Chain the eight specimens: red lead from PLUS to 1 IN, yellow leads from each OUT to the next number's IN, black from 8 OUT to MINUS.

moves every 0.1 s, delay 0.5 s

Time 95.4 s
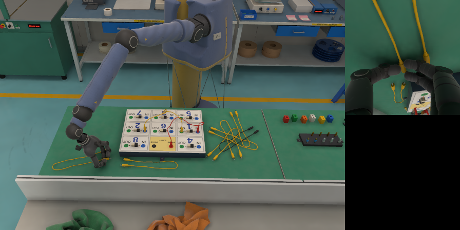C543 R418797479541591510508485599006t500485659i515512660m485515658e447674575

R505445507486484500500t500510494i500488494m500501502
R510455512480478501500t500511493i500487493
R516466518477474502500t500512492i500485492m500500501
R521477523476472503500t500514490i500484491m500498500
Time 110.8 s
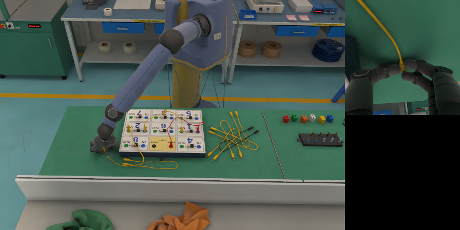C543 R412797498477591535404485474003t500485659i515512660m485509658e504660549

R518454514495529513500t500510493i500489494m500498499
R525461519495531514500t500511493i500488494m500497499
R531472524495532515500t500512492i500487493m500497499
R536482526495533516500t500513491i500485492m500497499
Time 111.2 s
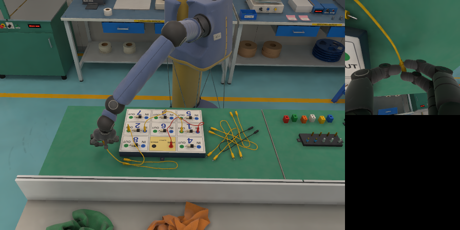C543 R414783499477590536403481484000t500486659i515512660m485506657e508649553

R537491527495534517500t500513491i500485491
R537497527494534517500t500514491i500483491m500497500
R537499528494534518500
R537499528494534518500m500496498
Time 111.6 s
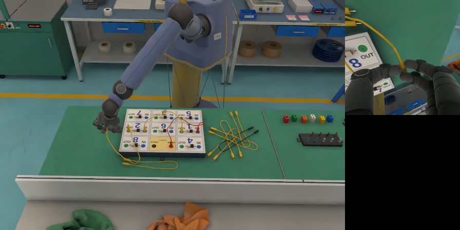C543 R422763506475589538410464526000t500487658i515512660m485504656e515632561

R537499528493534519500e496489510
R536499527493533519500e482490512
R536500527493533519500e464494513
R536501527493533519500e448501512
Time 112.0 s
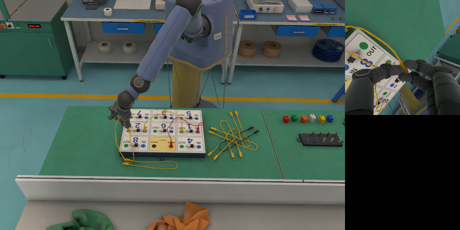C543 R440758519473586543452449572000t500488658i515512660m485501656e524618571

R537500527493533520500e439509510
R538500528493532520500e439517505
R540499529494531520500e458516500
R540499529494530520500e481512496
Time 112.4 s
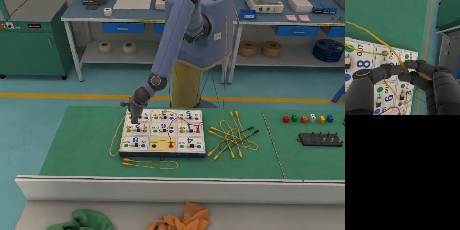C543 R454758529471584546501452588000t500488658i515512660m485501656e521612577

R542501530494529520500e491510494
R542505530493528519500e492512492
R539514529493526518500
R535524526494523516500e499521481
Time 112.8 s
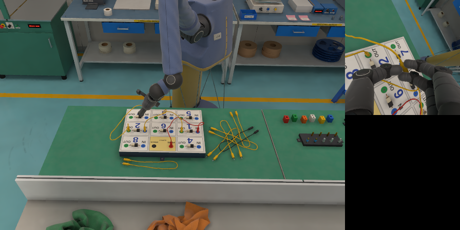C543 R470758541470581550555472579000t500489658i515512660m485501656e495611586

R524532516496518512500e511520476
R513534508498513508500e507524474
R505527503499507504500
R501516501
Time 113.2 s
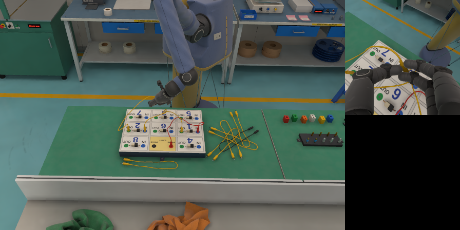C543 R488759553468578554587502549000t500489658i515512660m485501656e487614586

R500506502499500499500t500512493i500484491m500498499
Rt500509495i500486492m500500499
hold
hold
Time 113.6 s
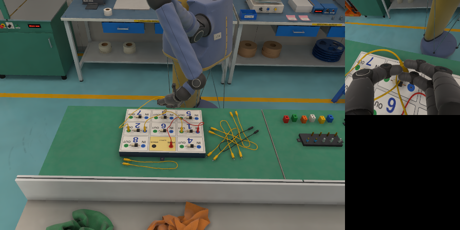C543 R498772561467575557594524523000t500489658i515512660m485501656e489622578

Rm500499500
R500499501
R500499501
R500499501
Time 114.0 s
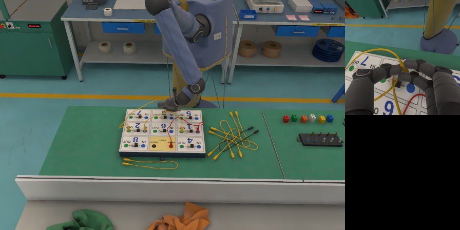C543 R498776561468576557595525521000t500488659i515512661m485501656e487625576

hold
hold
hold
R502500496t500507496i500487493m500501501
R505501491501500501500t500506497i500488493
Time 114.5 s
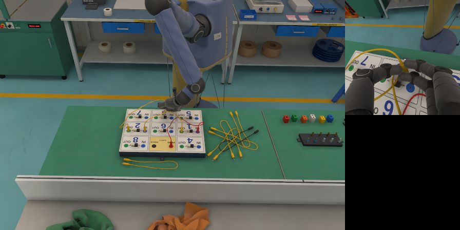C543 R498777560468576557595524521000t500488659i515512661m485501656e487625576

R506502487502500501500t500505497i500489493m500502501
R507503484502500501500i500489494
R504505489t500504498i500490494
R502507495t500506496i500491497m500502502
R500504500
hold
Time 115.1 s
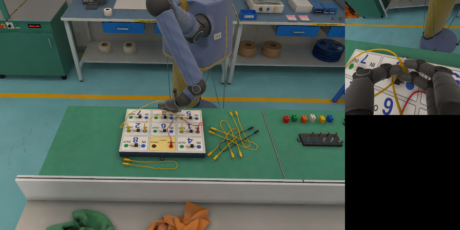C543 R499777558467575558595525521000t500488659i515512661m485502656e490626574

R500499502
R500499501
hold
R500501500t500506496
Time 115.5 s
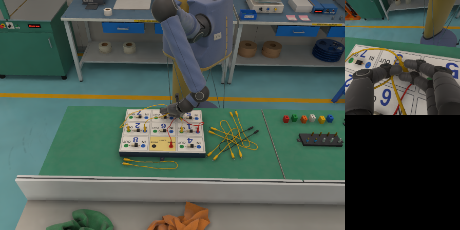C543 R501780553467573559594525522000t500488659i515512661m485502656e495630569

R500503500
R501504500
R501503500
R501501500
